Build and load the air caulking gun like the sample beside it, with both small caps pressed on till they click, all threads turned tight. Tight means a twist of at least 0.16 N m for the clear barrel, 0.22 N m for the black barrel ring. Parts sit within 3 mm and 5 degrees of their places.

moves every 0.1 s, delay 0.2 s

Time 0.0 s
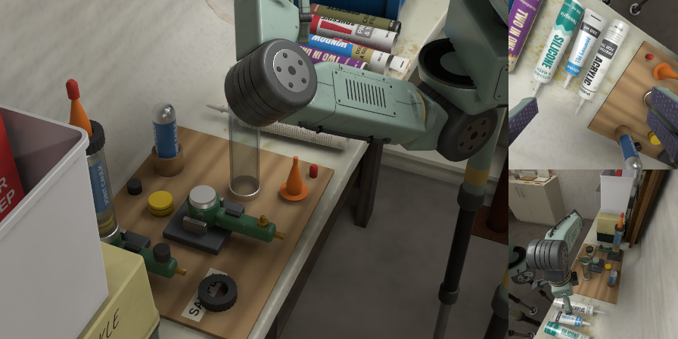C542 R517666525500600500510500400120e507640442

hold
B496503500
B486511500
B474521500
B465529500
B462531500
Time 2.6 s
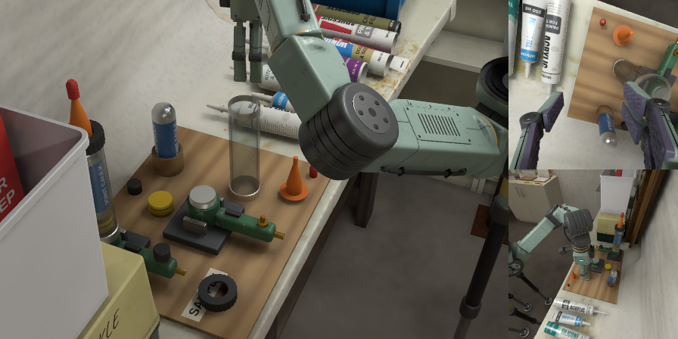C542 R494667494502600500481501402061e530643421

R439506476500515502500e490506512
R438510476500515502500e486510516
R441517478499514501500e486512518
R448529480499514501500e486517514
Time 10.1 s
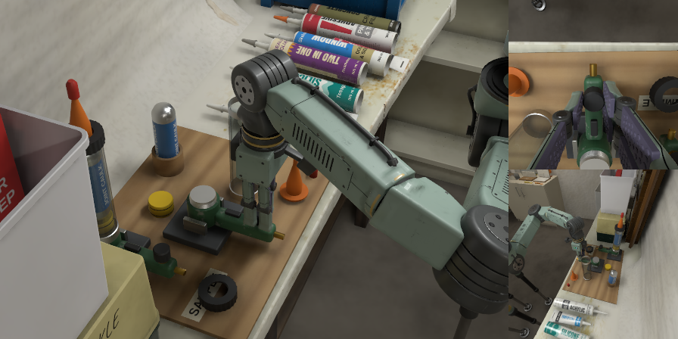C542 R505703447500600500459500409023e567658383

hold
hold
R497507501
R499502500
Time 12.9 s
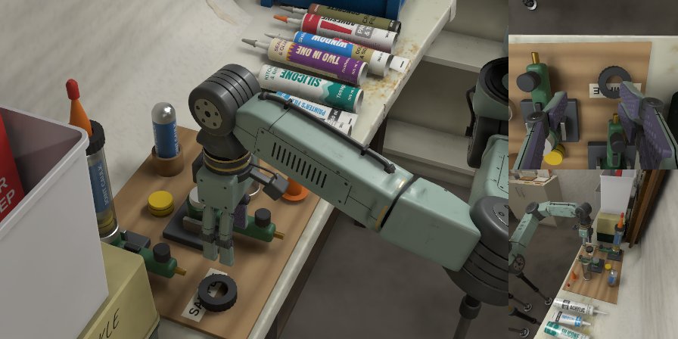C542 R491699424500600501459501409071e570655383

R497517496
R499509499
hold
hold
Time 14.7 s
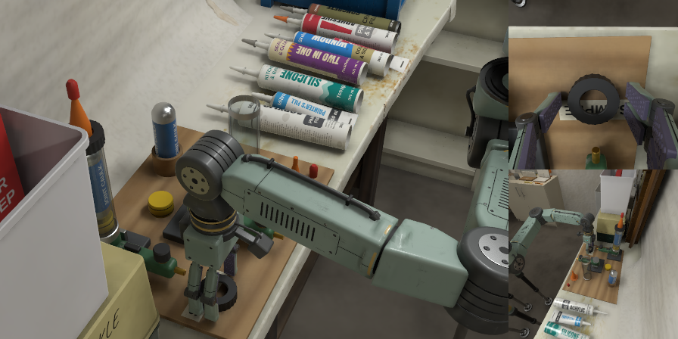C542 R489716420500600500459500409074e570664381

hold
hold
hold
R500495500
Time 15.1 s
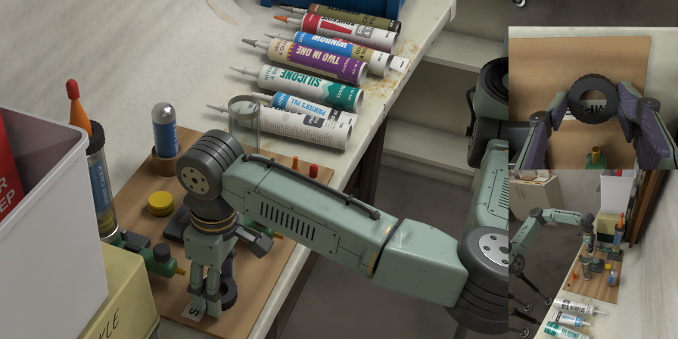C542 R488716420500600500459500409058e570664381

R500486500500501500495e501489502
R503473505
R508462513500503500500
R514459526500505500500
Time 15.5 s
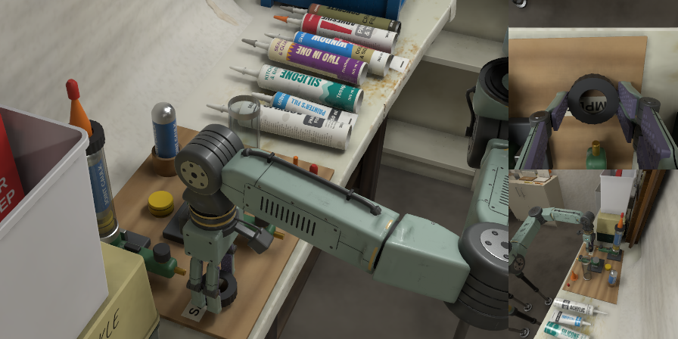C542 R489711420500600500458500409058e570660382

R521463540500506500500e499478507
R527470550500507500500e498478508
R530476555500507500500e495481509
R531480556501508499500e491484510
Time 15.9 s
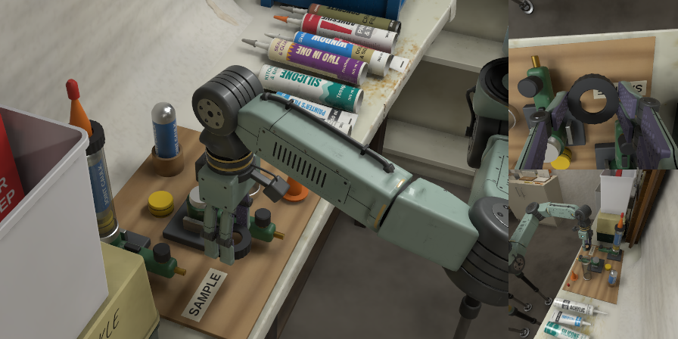C542 R497695435499600500451499413058e570652384

R531482557501508499500e487483512
R531484556501507499500e485482514
R529487553501506499500e484483516
R526493547501505499500
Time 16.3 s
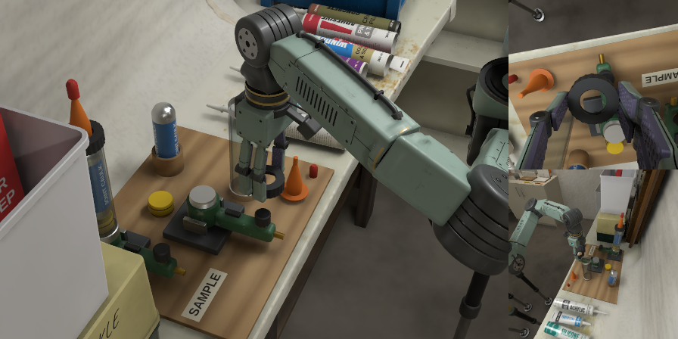C542 R510688458499600499442499419058e565644389

R521502539501504499500e477502512
R515509528501503500500e476513507
R508514516
R503512506
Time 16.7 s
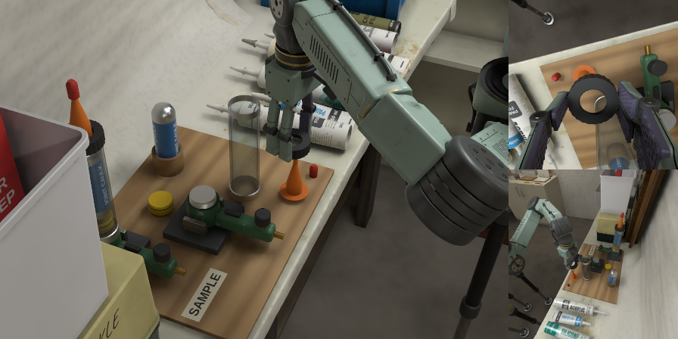C542 R519687474500600500437499422058e557643394

hold
R500502500
hold
R500500500
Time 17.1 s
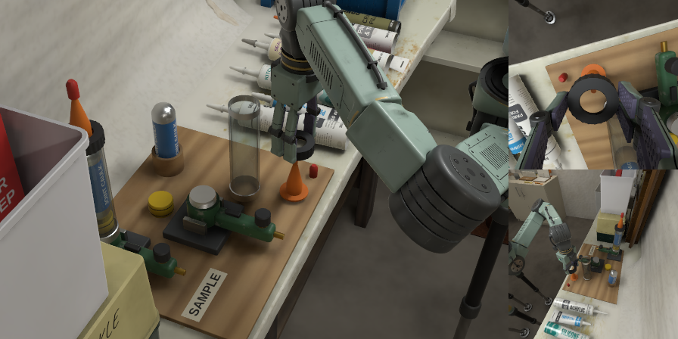C542 R519691476500600500437500423058e555645394

R500502500
R500507500
R499513500500500499500
R499517500
R500522500
R501525500
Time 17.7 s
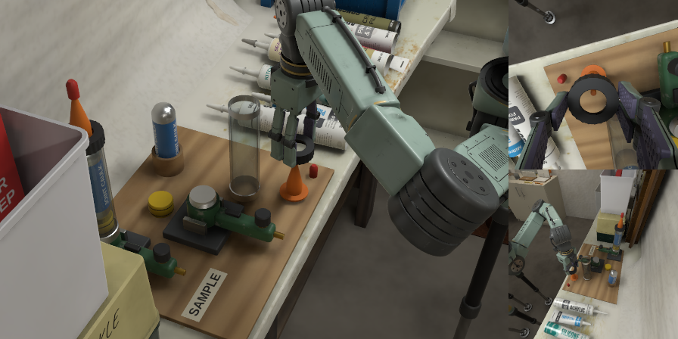C542 R519694476501600500437501422058e554647394

R500527500e499509497
R500527500
R500524500
R500520500
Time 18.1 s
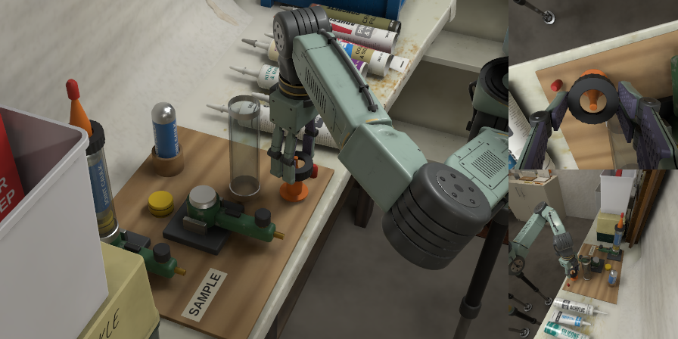C542 R519705476501600500437501423058e554651392

R500518500
R500515500
R500511500
R500508500
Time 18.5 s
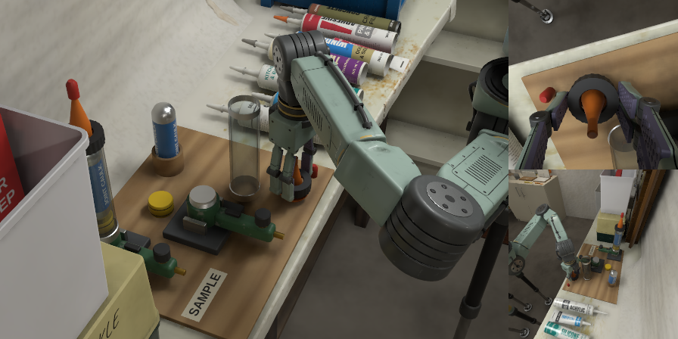C542 R519714476501600500437501423058e552655392

R500505500
hold
hold
R500501500500500500514
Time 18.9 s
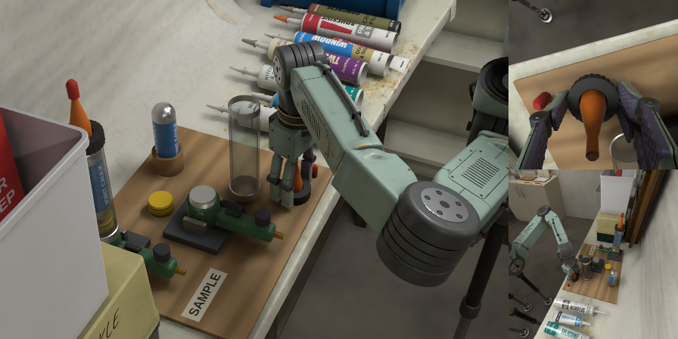C542 R519716476501600500437500423058e552656392

hold
hold
hold
R500500500
hold
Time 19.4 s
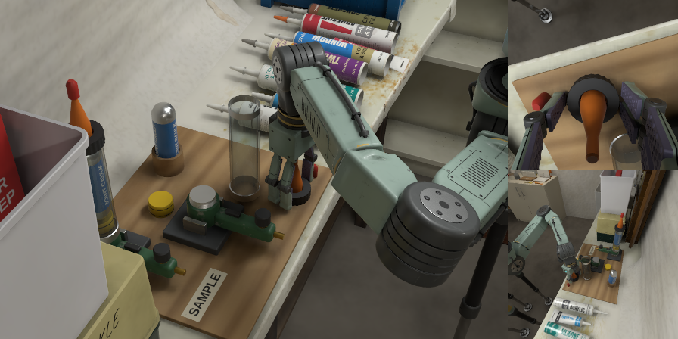C542 R519717476501600500437500423072e552657392

hold
hold
R500490500e502493501
R500479500e503489502
R500466500e505483503
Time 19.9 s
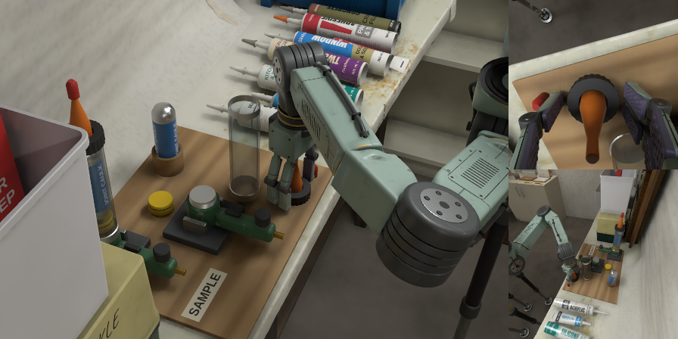C542 R519715476501600500437501423072e552656392

R500457499
R496448496
R491444490500500500488
R480454476e510489499
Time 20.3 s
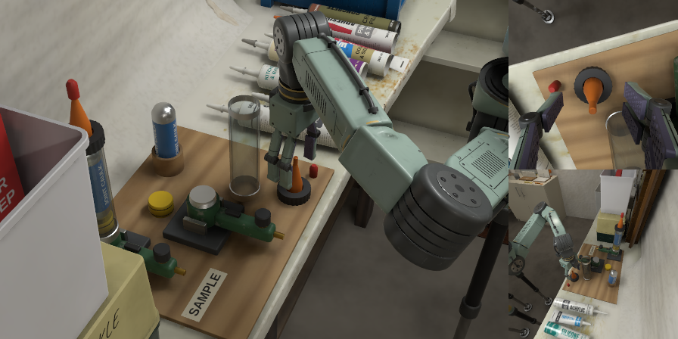C542 R519698475500600500437500423072e555649393

R470470463e511498494
R462490456e507508492
R456505456e501514493
R449514467e489514501
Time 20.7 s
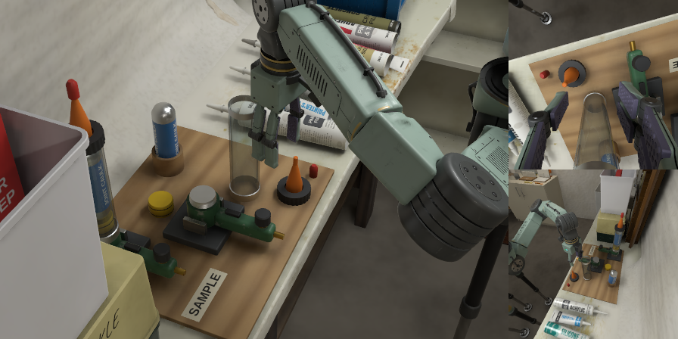C542 R508684462500600501437501423060e558647391

R444516482e477511510
R441517500e465507521
R442516515e459505529
R447517524e460506532
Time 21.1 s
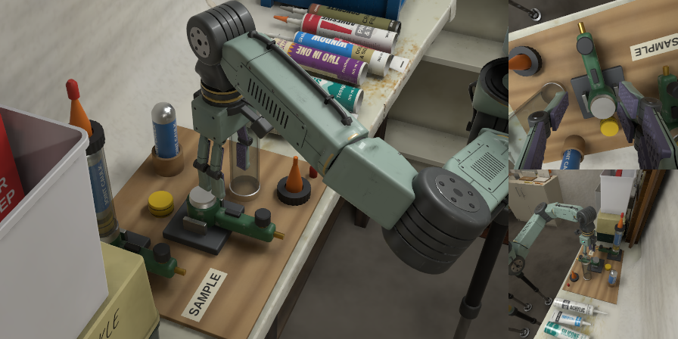C542 R486690454501600501437502423060e550652395

R453519526e464507532
R463522522
R473524516
R485522509
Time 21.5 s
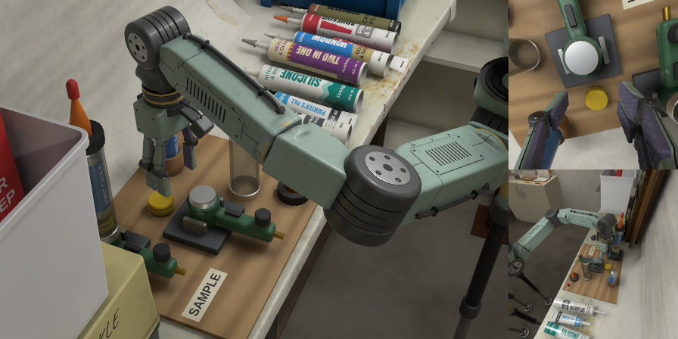C542 R467697463502600500437501423060e535655408

R493518505
R497510502
hold
hold
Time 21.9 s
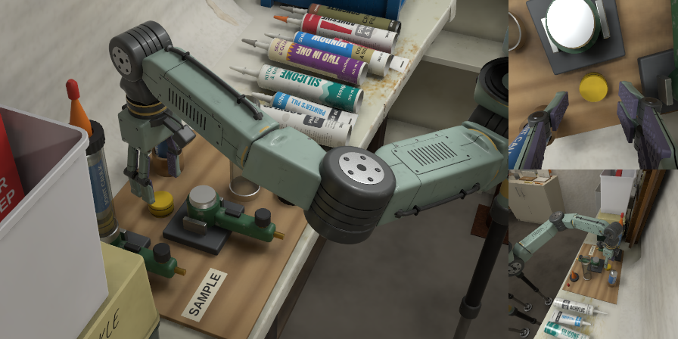C542 R462704466501600500437501422060e531659410

hold
R500507500
R501515500
R501522500e501508496
R500523500
